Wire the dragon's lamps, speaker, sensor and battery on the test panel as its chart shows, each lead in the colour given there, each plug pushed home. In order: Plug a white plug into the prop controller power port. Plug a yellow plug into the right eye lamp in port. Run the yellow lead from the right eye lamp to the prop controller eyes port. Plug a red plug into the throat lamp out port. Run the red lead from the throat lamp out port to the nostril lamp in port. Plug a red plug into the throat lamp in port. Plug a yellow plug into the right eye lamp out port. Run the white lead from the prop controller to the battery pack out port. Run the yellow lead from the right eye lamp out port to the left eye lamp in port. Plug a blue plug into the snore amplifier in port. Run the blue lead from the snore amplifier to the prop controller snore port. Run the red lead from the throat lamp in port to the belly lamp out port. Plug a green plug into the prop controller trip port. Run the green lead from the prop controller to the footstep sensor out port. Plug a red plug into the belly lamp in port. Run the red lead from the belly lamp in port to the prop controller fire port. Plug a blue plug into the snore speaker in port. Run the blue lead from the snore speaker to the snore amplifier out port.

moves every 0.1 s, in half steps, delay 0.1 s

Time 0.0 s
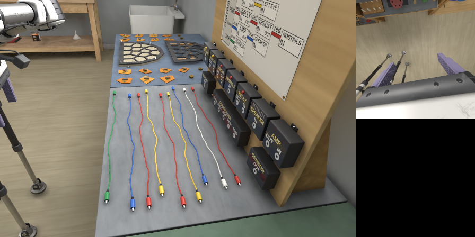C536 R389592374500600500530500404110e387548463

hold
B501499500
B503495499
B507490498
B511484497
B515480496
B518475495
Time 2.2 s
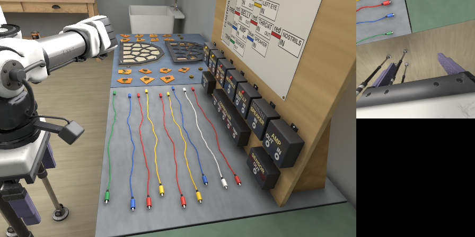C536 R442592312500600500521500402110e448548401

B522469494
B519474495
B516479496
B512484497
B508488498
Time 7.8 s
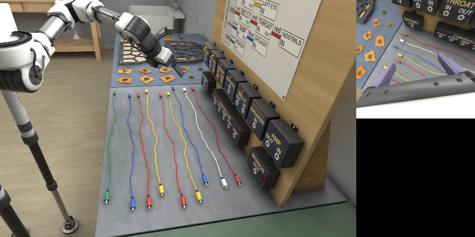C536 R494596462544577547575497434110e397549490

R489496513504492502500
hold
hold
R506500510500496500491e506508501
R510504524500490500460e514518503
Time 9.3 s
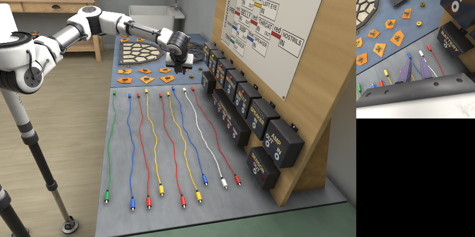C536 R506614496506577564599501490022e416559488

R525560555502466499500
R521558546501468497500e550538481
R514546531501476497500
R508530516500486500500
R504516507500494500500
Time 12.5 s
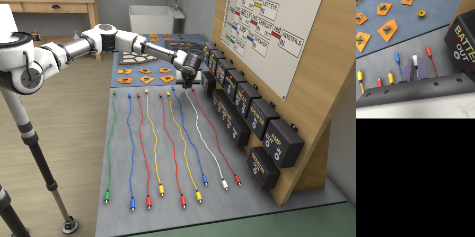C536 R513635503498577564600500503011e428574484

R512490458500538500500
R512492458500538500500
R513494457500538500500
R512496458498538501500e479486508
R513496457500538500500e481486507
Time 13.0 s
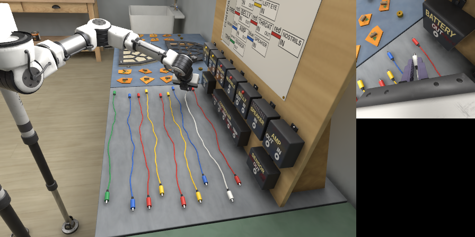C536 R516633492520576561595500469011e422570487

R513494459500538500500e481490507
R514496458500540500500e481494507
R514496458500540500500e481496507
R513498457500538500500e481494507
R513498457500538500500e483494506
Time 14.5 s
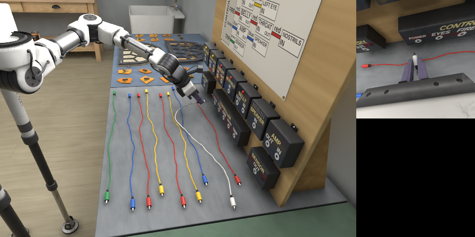C536 R530631462562577516525500403011e413567491

R521502499
R510500501500502500500
hold
hold
R500500500
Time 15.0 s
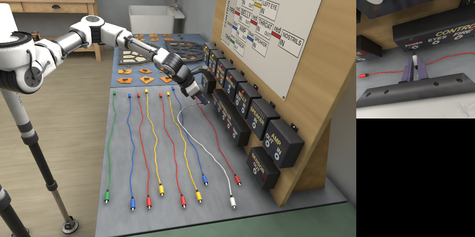C536 R533632462563577512519500402011e415568490

hold
R503500498
R507500496
R513498494
R520498497e515494493
R522498501
R523500503
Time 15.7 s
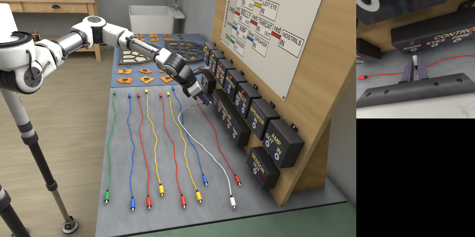C536 R536632461563577512519500402011e417568489

R521500504
R522500505
R522500505
R522502505
hold
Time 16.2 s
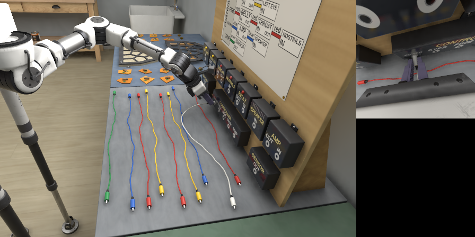C536 R540631462562578512519500402011e421568487

hold
R508500502
R503500501500500496511
hold
R503500501
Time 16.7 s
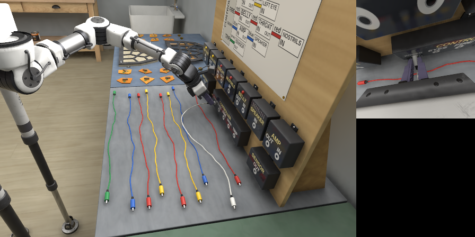C536 R540631462562577512519500402011e421568488

hold
hold
R494492499
R487482498500498500500
R479464496500492500500e487470501
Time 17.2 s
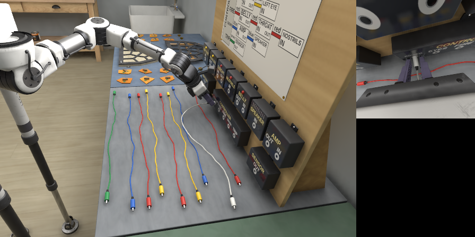C536 R540631462563577512519500402022e420569488

R475450497500484500500e487460498
R470442497500474500500e490452495
R471440502500466500500
R466440506500460500500
R462444511500460500500
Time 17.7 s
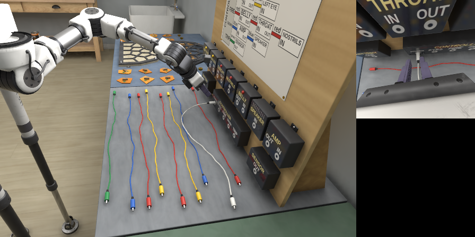C536 R534620461561577521532500405022e417559487

R455452518500460500500
R452460525500458500500e492482498
R449472531501458502500e490498504
R448484537501460502500
R445496541500460500500
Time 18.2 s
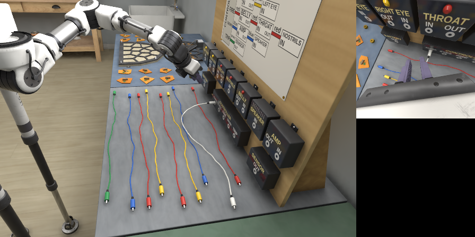C536 R522607467548576543567500425022e415553486

R446502542500458500500
R450512545500458500500
R451520546498458501500e494498501
R453526545498460501500
R454528544501460502500
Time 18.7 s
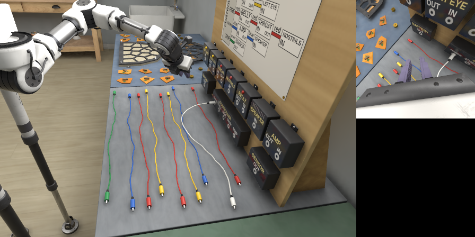C536 R509609478530577557589499454022e412552487

R456534543501460502500
R460538541500458500500
R461542540500458500500e507508500
R465546538500460500500e512504497
R468548536500460500500e515514498
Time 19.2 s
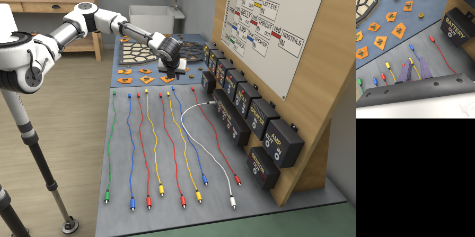C536 R498617489507577564599500489022e412556488

R474550530500462500500e517530501
R482542520500470500500e519530500
R488530512500480500500e516522500
R494516506500490500500
R498506501500496500500
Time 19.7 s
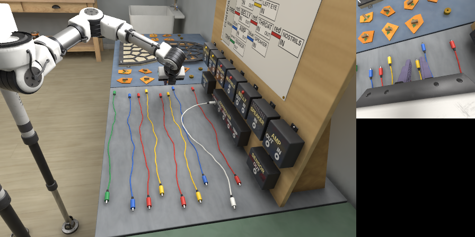C536 R492628495489577563598500518022e416561488

R500500500
hold
hold
hold
R502518499
R501536497
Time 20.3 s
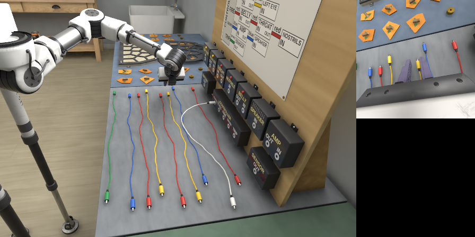C536 R491629496488577563598500519022e416562488

R501554497500502500500
R501558497e512528500
R501548497e509520499
R502530499
R500514500
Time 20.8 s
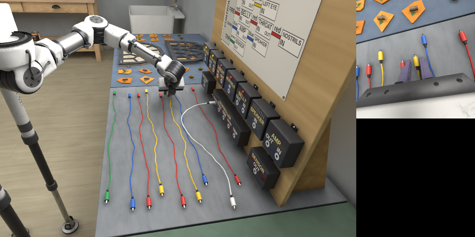C536 R492641495488577563598500519022e418568489

hold
hold
R500500500500500500478
hold
hold
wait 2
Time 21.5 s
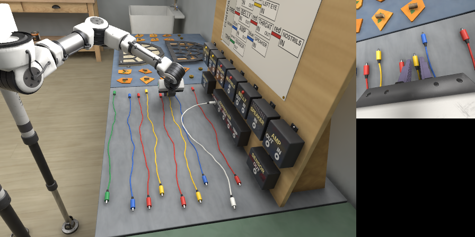C536 R492642495488577563598500518014e418569489

hold
hold
hold
R500490500
R502480499500502500500
R505468497500510500500
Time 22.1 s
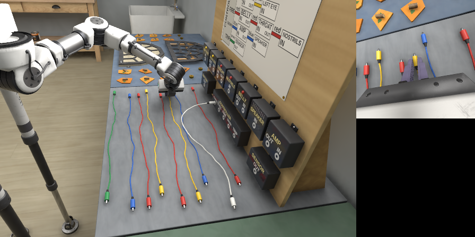C536 R492642495488577563598500519011e418569489

R509460495500520500500
R514458492500530500500e478462502
R519460489500536500500
R522462486500538500500
R526464484500538500500
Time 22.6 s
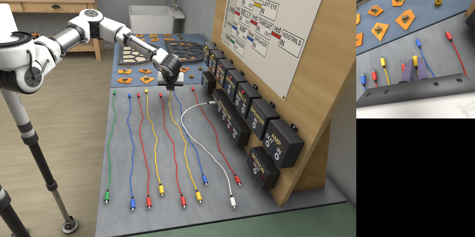C536 R494632493501577564600500499011e414561489

R528464485500538500500
R528466485500538500500e479476501
R528464485500538500500e477474500
R527466483500538500500e475478501
R527468483500538500500e473482502
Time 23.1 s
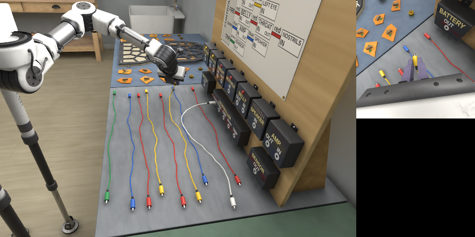C536 R501623489522577561594500466011e408555490

R528466485500538500500
R530468484500538500500
R530468484500540500500
R531470486500540500500
R531468486499538498500e482494502
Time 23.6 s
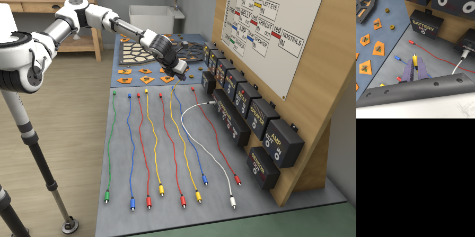C536 R509615485541577550577500436011e403552490

R531470486499538498500e484492500
R533470485500538500500
R534472486500538500500
R534472486500538500500
R535474488500538500500
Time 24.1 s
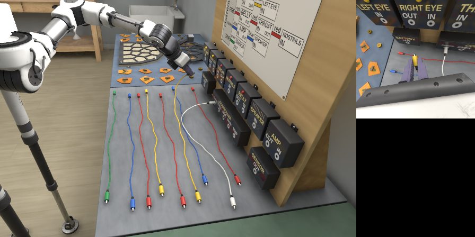C536 R516608482554577535554500416011e399552491

R538476489500538500500e506508501
R541484494500534500500
R540488497500528500500
R533494501500518500500
R523498503
